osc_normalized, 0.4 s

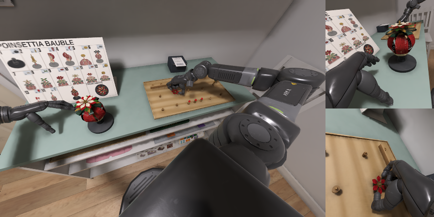R 389 -470 819, 0 0 -100, 95 30 0, 28, tips 16 17 107, 16 76 108, 6 44 75, -10 40 66, -22 39 59. L 562 84 861, -37 -39 -85, -31 91 -29, 96, tips 15 12 123, 21 -106 124, 4 -106 125, -13 -107 122, -28 -104 102. Base. Head -43 49. Camera 100 -55 1305, 40 -44 -80, -67 -74 7

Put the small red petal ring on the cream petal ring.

[-0.007, -0.002, -0.008, 0.000, 0.000, 0.000, 0.42, 0.000, 0.000, 0.000, 0.000, 0.000, 0.000, 0.000, 0.000, 0.000, 0.000, 0.000, 0.000, 0.000, 0.000, 0.000, 0.000, 0.000, 0.000, 0.000, 0.000, 0.000, -1.00, 0.000, 0.000, 0.000, 0.000, 0.000, 0.000, 0.000, 0.000, 0.000, 0.000, 0.000, 0.000, 0.000, 0.000, 0.000, 0.000, 0.000, 0.000, 0.000, 0.000]
